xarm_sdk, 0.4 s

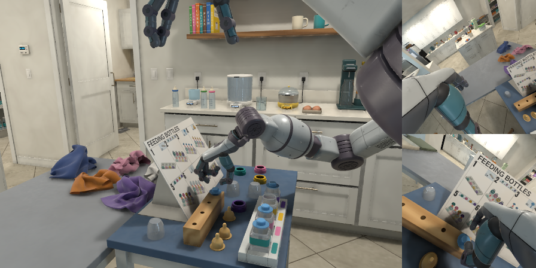R 782 -192 93, 0 0 -100, 100 -4 0, 19, tips 24 31 134, 25 85 135, 8 54 93. L 716 213 567, 0 0 -100, -100 0 0, 119, tips 22 14 152, 30 -130 154, 6 -130 154. Base. Camera 529 785 535, 29 -93 -25, -96 -29 -2
right.set_servo_cartesian([782.4, -191.7, 93.2, 180.0, 0.0, 87.6])
right.set_gripper_position(133)
right.move_thumb(24.2, 30.8, 133.6)
right.move_index(25.3, 85.5, 134.9)
right.move_middle(8.1, 54.2, 93.3)
left.set_servo_cartesian([715.5, 213.0, 567.5, 180.0, 0.0, -90.0])
left.set_gripper_position(850)
left.move_thumb(21.6, 13.5, 151.9)
left.move_index(29.9, -129.7, 153.6)
left.move_middle(5.8, -130.2, 154.5)
base.move(0.0, 0.0, 0.0)

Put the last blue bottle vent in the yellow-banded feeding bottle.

right.set_servo_cartesian([781.4, -192.4, 83.7, 180.0, 0.0, 87.6])
right.move_thumb(24.3, 30.8, 133.6)
right.move_index(25.2, 85.5, 134.8)
right.move_middle(8.0, 54.2, 93.4)
base.move(-0.2, 0.1, 0.0)
